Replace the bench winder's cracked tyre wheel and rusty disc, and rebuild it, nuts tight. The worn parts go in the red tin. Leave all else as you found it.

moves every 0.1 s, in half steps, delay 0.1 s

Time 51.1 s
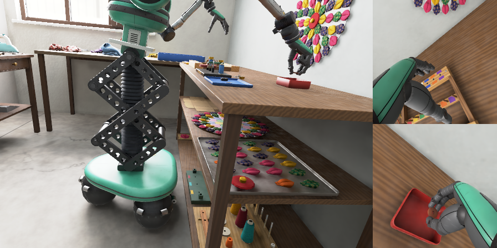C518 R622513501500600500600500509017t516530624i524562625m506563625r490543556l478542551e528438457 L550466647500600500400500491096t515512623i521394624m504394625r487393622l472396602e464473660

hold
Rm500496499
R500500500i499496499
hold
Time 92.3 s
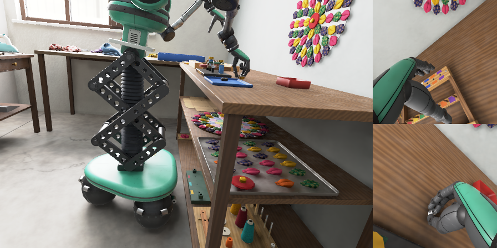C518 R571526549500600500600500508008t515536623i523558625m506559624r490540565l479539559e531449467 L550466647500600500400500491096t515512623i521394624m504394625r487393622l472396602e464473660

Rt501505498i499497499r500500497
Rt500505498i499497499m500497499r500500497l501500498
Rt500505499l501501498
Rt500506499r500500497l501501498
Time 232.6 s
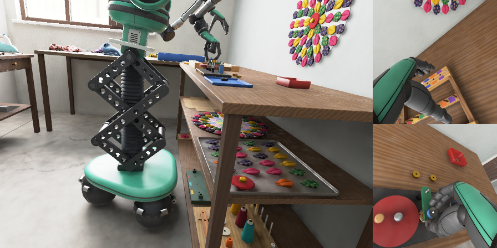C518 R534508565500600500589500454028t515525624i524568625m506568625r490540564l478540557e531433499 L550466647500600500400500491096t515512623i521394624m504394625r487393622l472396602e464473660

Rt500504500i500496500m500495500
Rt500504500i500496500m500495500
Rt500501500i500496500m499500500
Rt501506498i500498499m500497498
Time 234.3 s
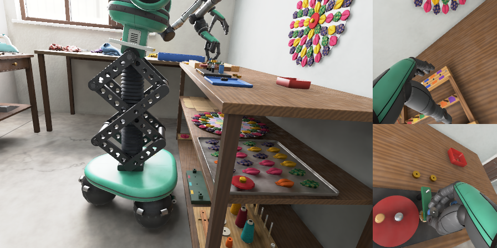C518 R534507566500600500589500455013t516533624i524561625m506562625r490541558l478541552e531433498 L550466648500600500400500491096t515512623i521394624m504394625r487393622l472396602e464473660

R499468498t500528488i497487495m499483492r500501499
R499466498t501530487i497486495m499481491r500502499
R497478499
Rt501526489i500498500
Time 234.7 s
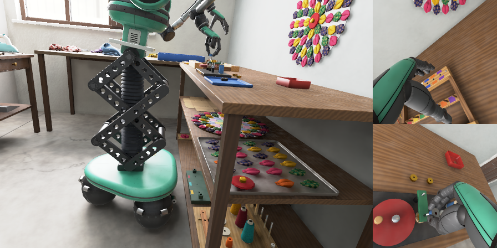C518 R534501565500600500589500454007t515536623i522553622m505564626r490542556l478542551e531429497 L550465647500600500400500491096t515512623i521394624m504394625r487393622l472396602e464473660

R500504500t501488505i502507504m501508504r500498507l501498506
hold
R500502500t500488504i501505502
Rt500496501i500501500m500501501
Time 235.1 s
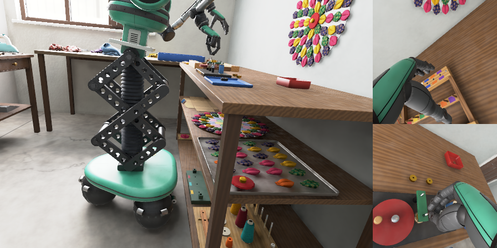C518 R534501565500600500589500454003t515540623i524558625m506557624r490541561l479540555e531429497 L550466647500600500400500491096t515512623i521394624m504394625r487393622l472396602e464473660

Rt500494500i500505500m500505500r500500502l500500502
Rt500491500i500509500m500509500
Rt500491500r500500502l500500502
Rr500500502
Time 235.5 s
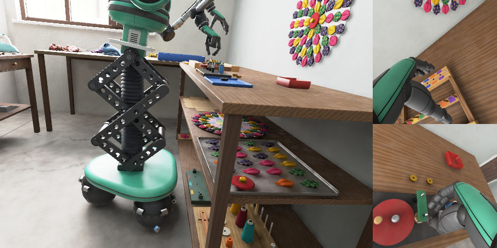C518 R534501565500600500589500454017t515531624i524563626m506563625r490541564l479540558e531429497 L550466647500600500400500491096t515512623i521394624m504394625r487393622l472396602e464473660

hold
Rr500499501
hold
hold
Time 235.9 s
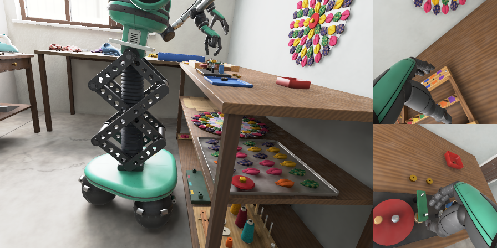C518 R534501565500600500589500454028t515526624i524568626m506569625r490541566l479540559e531429497 L550466647500600500400500491096t515512623i521394624m504394625r487393622l472396602e464473660

hold
hold
hold
hold
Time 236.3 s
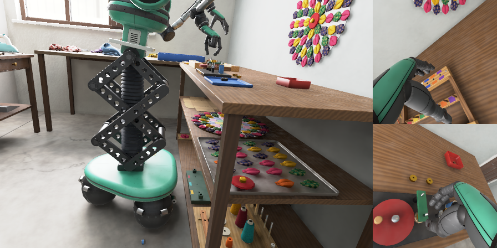C518 R534501565500600500589500454028t515525624i524568626m506569625r490540566l479540559e531429497 L550466647500600500400500491096t515512623i521394624m504394625r487393622l472396602e464473660

hold
hold
hold
hold
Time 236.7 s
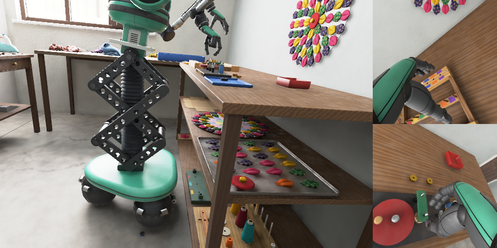C518 R534501565500600500589500454028t515525624i524568626m506569625r490540566l479540559e531429497 L550466647500600500400500491096t515512623i521394624m504394625r487393622l472396602e464473660

hold
R500478500
R500460500500506500500t500497500i500503500m500503500
R504472498500534500500t500496500i500504500m500504500e492480521
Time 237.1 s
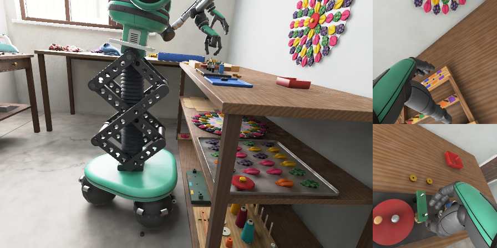C518 R534499565500600500589500454028t515525624i524568626m506569625r490540566l479540559e531429497 L550466647500600500400500491096t515512623i521394624m504394625r487393622l472396602e464473660

R506496499500566500500e489490544
R514512503500590500500e490514552
R519520503499594503500e494536546
R513516501499566503500e496530530
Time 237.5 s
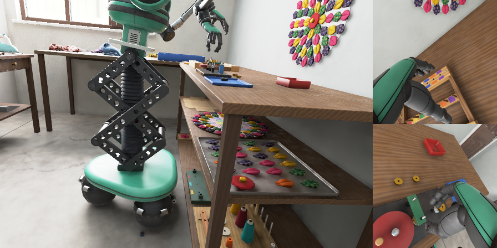C518 R536497565500600500561500421035t515522624i524572626m507572625r490540566l479540559e529428504 L550466647500600500400500491096t515512623i521394624m504394625r487393622l472396602e464473660

R506510498500536500500
R501504497500522500500
R500504500500518500500
R499504503500516500500e495490513
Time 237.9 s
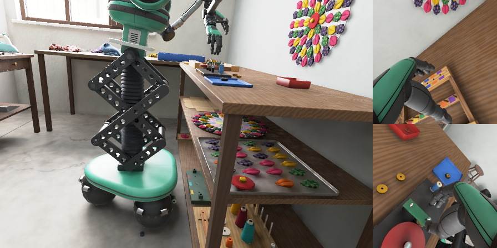C518 R538499565500600500529500404036t515522624i524572626m507573625r490540566l479540559e529432509 L550465647500600500400500491096t515512623i521394624m504394625r487393622l472396602e464473660

R493506505499514503500e471422534
R500504500500518500500e451390547 Le502502499
R508498499501522497500
R506500499502516499500e490486511
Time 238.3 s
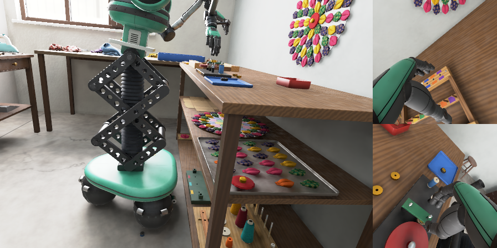C518 R538501566500600499516499401036t515522624i524572626m507573625r490540566l479540559e523420515 L550466647500600500400500491096t515512623i521394624m504394625r487393622l472396602e464473660

R501510497
hold
hold
hold
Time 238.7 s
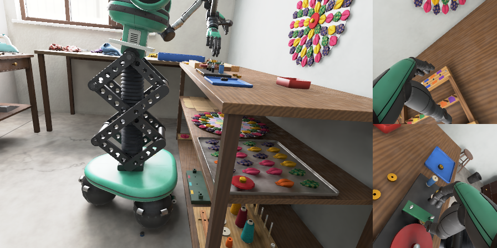C518 R538502565500600500508500400036t515522624i524572626m507573625r490540566l479540559e522418517 L550466647500600500400500491096t515512623i521394624m504394625r487393622l472396602e464473660

hold
R500500500
R500502500
R501508497
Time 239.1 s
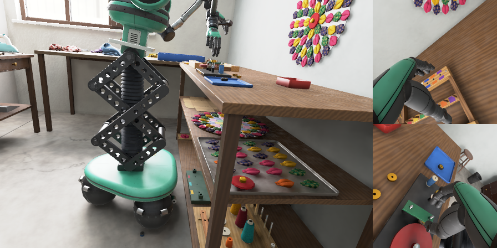C518 R538501566500600500509500400036t515522624i524572626m507573625r490540566l479540559e522418517 L550465647500600500400500491096t515512623i521394624m504394625r487393622l472396602e464473660

R501514497
R499526498e497506512
R500536500e494506516
R500536500e499516513
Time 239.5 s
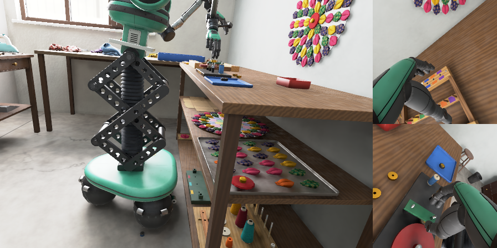C518 R538505565500600500509500400036t515522624i524572626m507573625r490540566l479540559e522419518 L550466647500600500400500491096t515512623i521394624m504394625r487393622l472396602e464473660

R500530500e500514509
R499518498
R500502500
hold
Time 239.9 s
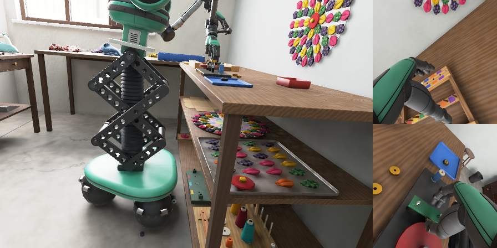C518 R538511565500600500509500400036t515522624i524572626m507573625r490540566l479540559e522422520 L550466647500600500400500491096t515512623i521394624m504394625r487393622l472396602e464473660

Rt500504500i500495500m500496500
Rt500505500i500494500m500495500
Rt500505500i500494500m500495500
Rt500504500i500495500m500495500
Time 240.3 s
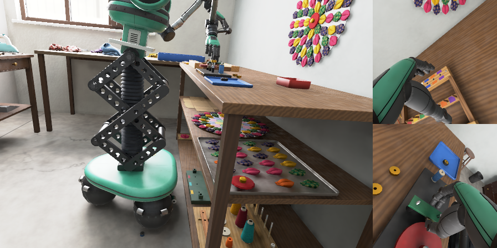C518 R538511565500600500509500400030t515524624i524568626m506570625r490540566l479540559e522422520 L550465647500600500400500491096t515512623i521394624m504394625r487393622l472396602e464473660

Rt500504500m500495500
Rt501500500i500498500m500499500
Rt501508498i499495498m500497498r500500499l500500499
R500500500t501515495i499492497m499494497r500500497l500500497
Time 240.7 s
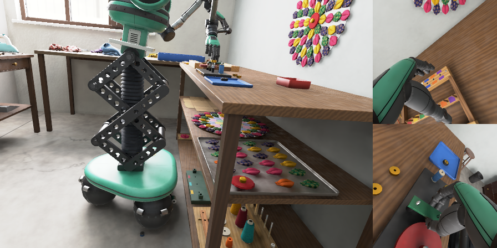C518 R538511565500600500509500400024t515526624i524565626m507566626r490540566l479540559e522422520 L550465647500600500400500491096t515512623i521394624m504394625r487393622l472396602e464473660

Rt502519494i498490497m499492497l501500497
Rr500500497
Rt502518495i498489497m500492497r500500497l501501498
Rl500500498
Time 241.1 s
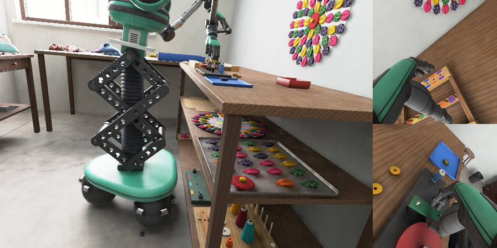C518 R538511565500600500509500400021t515529624i523565625m506565625r490540562l479540556e522422520 L550466647500600500400500491096t515512623i521394624m504394625r487393622l472396602e464473660

Rr500500497l500500498
R500496500r500500497l500500498
R500486500
R499474498r499501498l500501498
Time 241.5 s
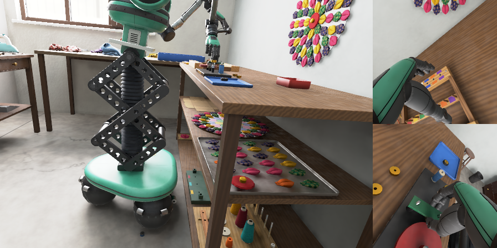C518 R538511565500600500509500400021t515529624i523564625m506565625r491540559l479540553e522422520 L550466647500600500400500491096t515512623i521394624m504394625r487393622l472396602e464473660

R499468498
R500464500
R500466500r500501499l500501499e504494489
R500472500
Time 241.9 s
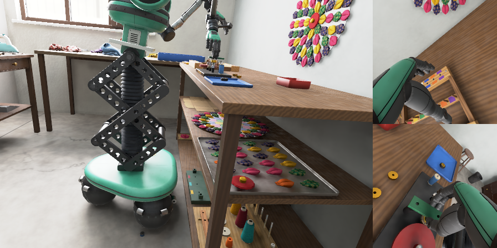C518 R538504565500600500509500400021t515529624i523564625m506565625r490541558l478541552e521418518 L550465647500600500400500491096t515512623i521394624m504394625r487393622l472396602e464473660

R500484500
Rt501518494r500501499
hold
hold
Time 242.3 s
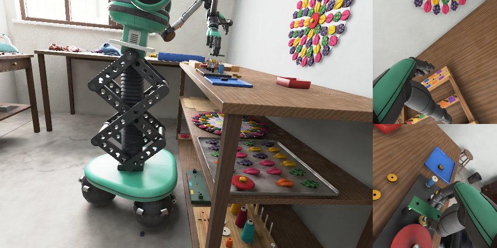C518 R538501565500600500509500400021t514529624i523564625m506565625r490542557l478542551e522418516 L550465647500600500400500491096t515512623i521394624m504394625r487393622l472396602e464473660

R500496500
R502492499500496500500
R511484495500470500500e513504479
R525478492500438500500e527514456
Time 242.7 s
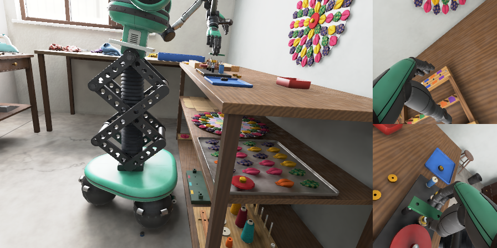C518 R539500565500600500513500401021t514529624i523564625m506565625r490542556l478542551e522417516 L550466647500600500400500491096t515512623i521394624m504394625r487393622l472396602e464473660

R550482485500418500500e537528429 Le499500498
R576494478501410497500e537532414
R593512473501408497500
R597532473501408497500
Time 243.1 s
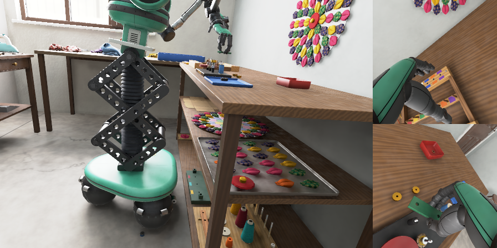C518 R552498562499600500568501427021t514529624i523564625m506565625r490542556l478542551e528422502 L550465647500600500400500491096t515512623i521394624m504394625r487393622l472396602e464473660

R587552475501410497500
R574570479499412498500e509520424
R550578485499422498500e506524443
R528576490502436499500e505528461
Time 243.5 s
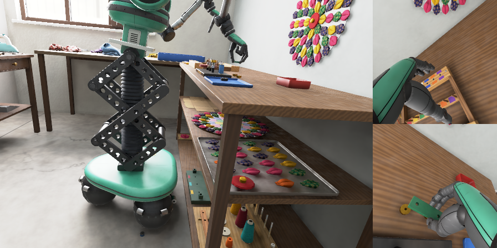C518 R569510557499600499599500484021t514529624i523564625m506565625r490542556l478542551e531425485 L550466647500600500400500491096t515512623i521394624m504394625r487393622l472396602e464473660

R512560497502464499500
R502542499502488499500
R498528501
R500518500
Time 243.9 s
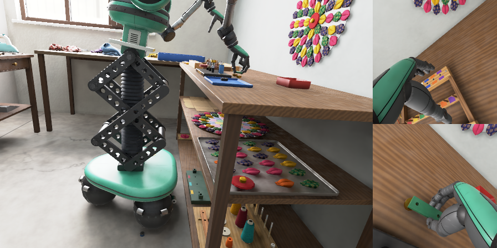C518 R572522556500600500600501508021t514529624i523564625m506565625r490542556l478542551e532431480 L550465647500600500400500491096t515512623i521394624m504394625r487393622l472396602e464473660

R500510500
hold
R499500498
hold
Rt502514496i499492498m500494498
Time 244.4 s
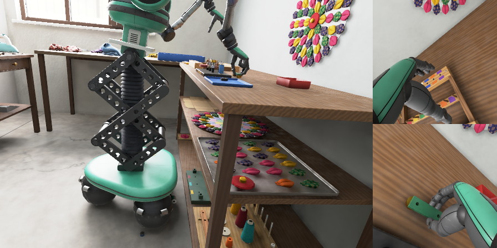C518 R572524556500600500600500508021t514529624i523564625m506565625r490542556l478542551e533433480 L550466647500600500400500491096t515512623i521394624m504394625r487393622l472396602e464473660

Rt501505499i500497499m500498499
Rt500499500i500501500m500501500
Rt500499500i500501500m500501500
Rt500498500i500502500m500502500
Rt500498500i500502500m500502500
Rt500495500i500506500m500505500r500499501l500499501
Rt501496500r500497503l500500503
Rr500499506l500498505
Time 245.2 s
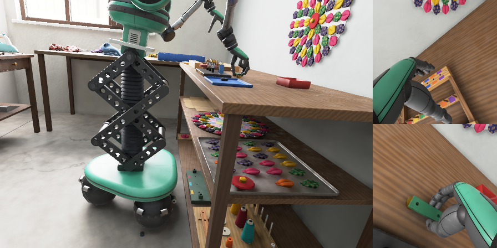C518 R572524556500600500600500507029t514525624i524568625m507568625r490542556l478542551e533433480 L550466647500600500400500491096t515512623i521394624m504394625r487393622l472396602e464473660

Rr500499505l500499503
Rl501498504
Rm500501501r500500502
Rr500500502l501499503
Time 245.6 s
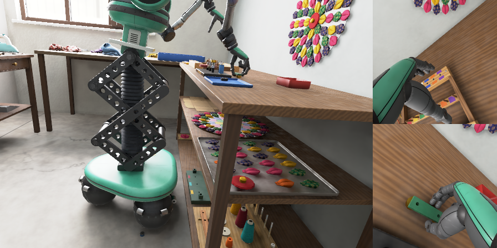C518 R572524556500600500600500507035t515522624i524572626m507571625r490540562l478540556e533433480 L550466647500600500400500491096t515512623i521394624m504394625r487393622l472396602e464473660

Rr500500502
Rr500500502l500500502
R500496500r500500502
R500478500
R498456501t500502501i500497500m500496500
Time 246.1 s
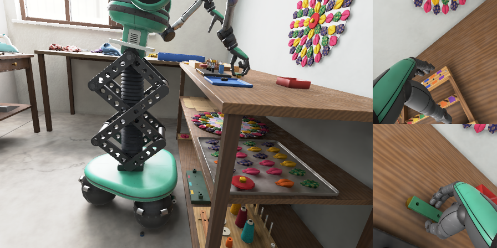C518 R572524556500600500600500507035t515522624i524572626m507573626r490540565l479539560e533432480 L550466647500600500400500491096t515512623i521394624m504394625r487393622l472396602e464473660

R492438501500504500500t500504501i500495500m500494500e493464494
R480428504500510500500i500495500e491456500
R458426509500512500500t500501500i500499500m500498500e490456502
R435430515500514500500t501507498i500496499m500496498r500500499l500500499e492460508
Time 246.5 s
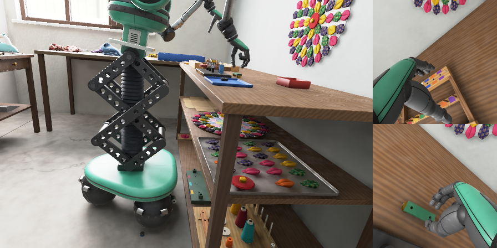C518 R570511556500600500600500504028t515525625i524568626m507567626r490540566l479539560e531425479 L550465647500600500400500491096t515512623i521394624m504394625r487393622l472396602e464473660

R419442520500514500500t500502500i500499500m500499500r500501500l501500500e490464517
R409456522498514501500t500507499i500496500m500496499r500500499l500500499e491468530
R404474524498514501500t501511497i499495498m499495498r500500497l500500498e493476540
R402490525499516503500t500499500i500501500m500501500r500500501l500500501e496490547
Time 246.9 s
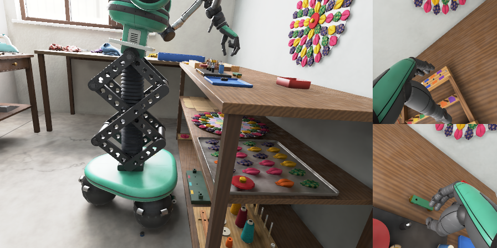C518 R553498560501600500600499493021t515529624i524565625m507565625r490540566l479539559e529417482 L550465647500600500400500491096t515512623i521394624m504394625r487393622l472396602e464473660

R416508523499518503500m500503501l500500501e498502555
R435524517498518501500i501504501r500500502
R465524509500510500500
R488516503
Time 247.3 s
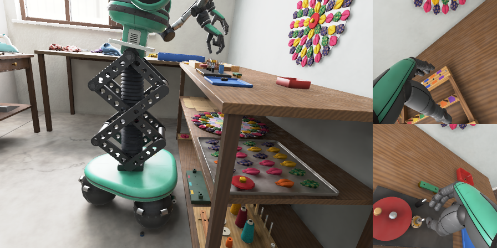C518 R536499565500600500598500481022t515529624i524566625m506565625r490540566l478539560e528417494 L550466647500600500400500491096t515512623i521394624m504394625r487393622l472396602e464473660

hold
hold
R500500500
hold
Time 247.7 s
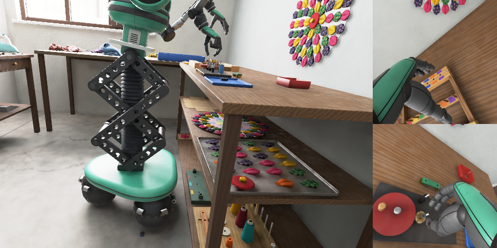C518 R534502565500600500598500479023t515528624i524566625m506566625r490540566l478539560e529418495 L550465647500600500400500491096t515512623i521394624m504394625r487393622l472396602e464473660

hold
R499506498
R498512496
R499522498
R500528500
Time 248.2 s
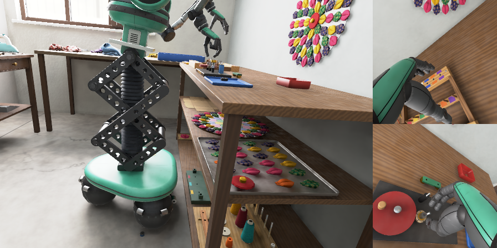C518 R534504565500600500598500480023t515528624i524566625m506566625r490540566l478539560e529419495 L550466647500600500400500491096t515512623i521394624m504394625r487393622l472396602e464473660

R500534500
R500536500
R500532500
R500528500
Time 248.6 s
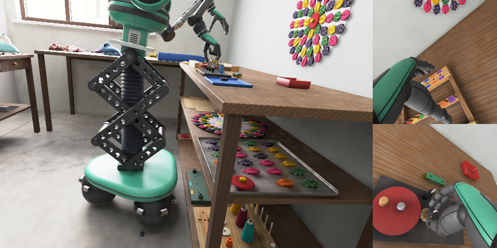C518 R534511565500600500598500480023t515528624i524566625m506566625r490540566l478539560e530423497 L550466647500600500400500491096t515512623i521394624m504394625r487393622l472396602e464473660

Re504520500
R497504499
R499500498
Rt500503500i500498500m500497500
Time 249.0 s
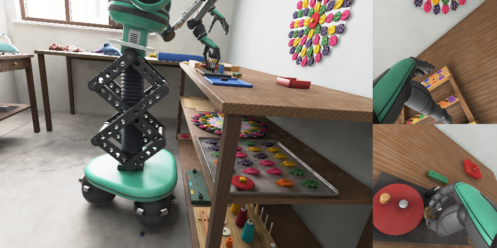C518 R534514565500600500598500480023t515528624i524566625m506566625r490540566l478539560e531427497 L550466647500600500400500491096t515512623i521394624m504394625r487393622l472396602e464473660

Rt500505500i500496500m500495500
Ri500496500m500495500
Rt500504500i500496500m500495500
Rt500503500i500496500
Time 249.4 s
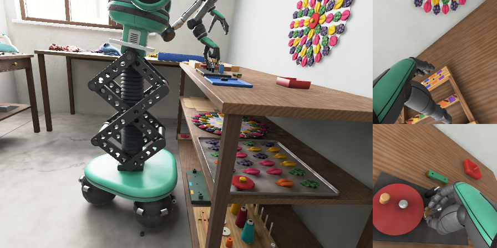C518 R534514565500600500598500480014t515533624i524562625m506561625r490540566l478539560e531427497 L550466647500600500400500491096t515512623i521394624m504394625r487393622l472396602e464473660

Rt500499500i499500500m500499500
Rt500505499i499498500m500497499r500500499l501500499
Rt501510497i499496499m500495498r500500497l501500497
Rt501508498i500497499m500496498
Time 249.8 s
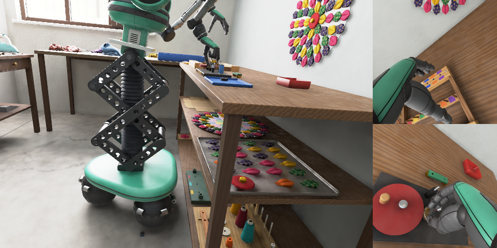C518 R534514565500600500598500480010t515535624i523560625m506559625r490540566l479539559e531427497 L550466647500600500400500491096t515512623i521394624m504394625r487393622l472396602e464473660

Rt500507498i500496499m500496498r500500497l501500497
Rt500509497i499496498m499495497r500500497l501500497
Rt501511496i499495498r500500497
Rr500500497l500500498
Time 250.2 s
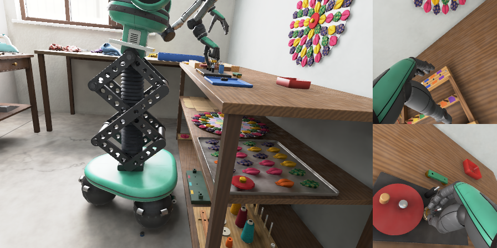C518 R534514565500600500598500480007t515536624i523559625m506557624r491540561l480539555e531427497 L550466647500600500400500491096t515512623i521394624m504394625r487393622l472396602e464473660

R500496500t501512496i499493498m500494498r500500497l500500498
R500484500l500500498
R500470500t501512496r499501498l500501498
R500460500t501513496
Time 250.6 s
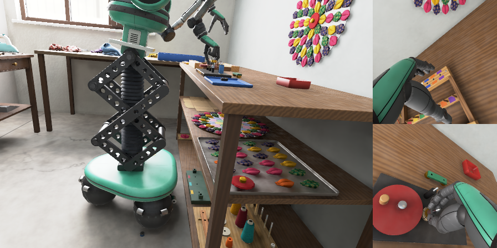C518 R534512565500600500598500480006t515536623i524559625m506557625r491540558l479539553e531426497 L550466647500600500400500491096t515512623i521394624m504394625r487393622l472396602e464473660

R500456500m500494497e494474492
R500456500t501514495r500501499l500501499e494474492
R503456503i499492497m500493497e497480488
R524460511500492500500t501515494i498492497r500501499l500501499e497484484
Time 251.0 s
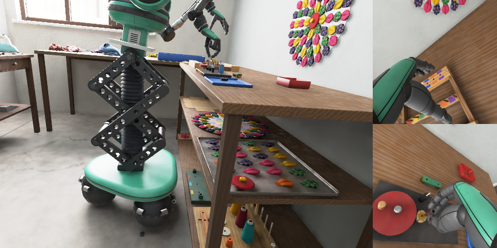C518 R534503565500600500598500480006t515537624i524559625m506557625r490541557l479541552e530421495 L550466647500600500400500491096t515512623i521394624m504394625r487393622l472396602e464473660

R551468522500484500500t501516494r500501499l500501499e498488486
R573486532500482500500i498492497e501502497
R587504539500482500500t502516494i498491497m499492496r500502499e504512509
R591522539500484500500e505526517
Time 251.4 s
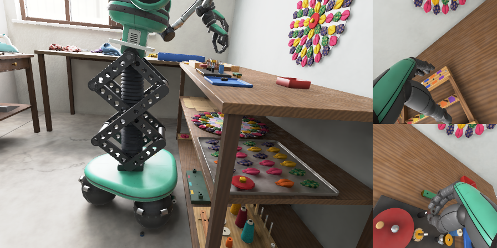C518 R546497571500600500600500490006t515537623i523559625m507557625r490542556l478542551e529419492 L550465647500600500400500491096t515512623i521394624m504394625r487393622l472396602e464473660

R588538538502484499500e508538523
R578554534502486499500e507544525
R565568529502486499500e506550524
R543574518501486497500e505550522
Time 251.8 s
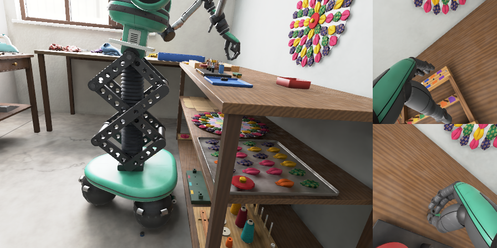C518 R564507578499600500600501501006t516537623i523559625m506557625r490543556l478542551e531426497 L550465647500600500400500491096t515512623i521394624m504394625r487393622l472396602e464473660

R524574509501490497500
R509562505502494499500e503548507
R503548501e503546501
R500536500e502538499
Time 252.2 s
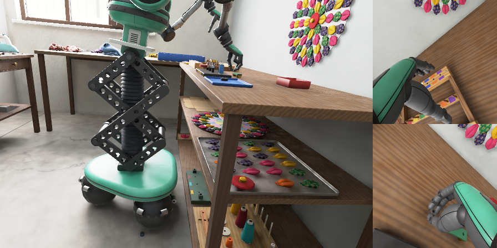C518 R569521581499600500600501508006t516537623i523559625m506557625r490543556l478542551e531437500 L550465647500600500400500491096t515512623i521394624m504394625r487393622l472396602e464473660

R497528499e501522502
R497516499
hold
hold
